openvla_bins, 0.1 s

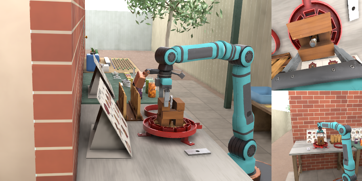R 137 52 1607, -3 97 23, 14 23 -96, 103. Camera 594, 4 -97 -23

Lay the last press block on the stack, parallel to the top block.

128 128 128 128 128 128 255
